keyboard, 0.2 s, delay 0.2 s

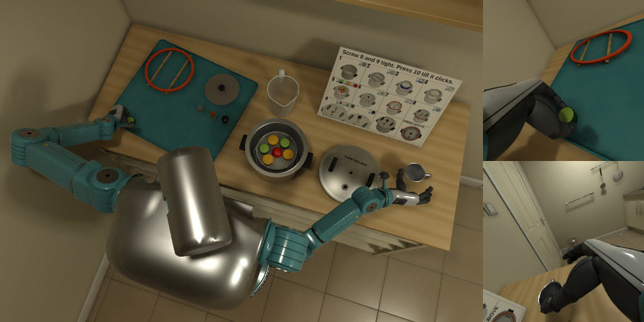R 529 1239 312, 55 45 71, 79 0 -61, 92, tips 15 -7 124, 21 101 125, 4 100 125. L -525 1368 616, 20 98 6, 31 0 -95, 19, tips 15 -23 124, 15 -70 125, 7 -44 66. Base. Camera 1395, -5 95 30, 100 5 0

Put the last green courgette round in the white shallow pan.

L> d4 r36 e1 x15
